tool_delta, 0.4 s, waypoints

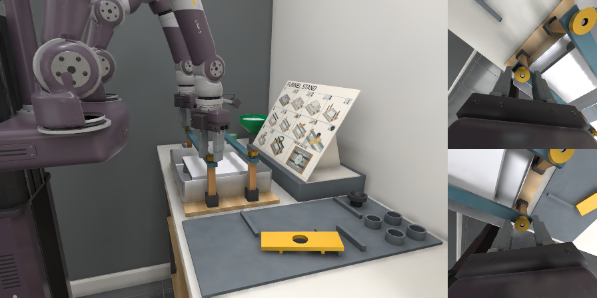R -37 242 732, 0 100 0, 77 0 -63, 42. L -139 242 1087, 1 100 0, 76 0 -65, 43. Base. Camera 406, 0 30 96, 100 1 0

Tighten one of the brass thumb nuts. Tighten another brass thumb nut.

R501500500499500439500 L500499500500500439500 B500500500
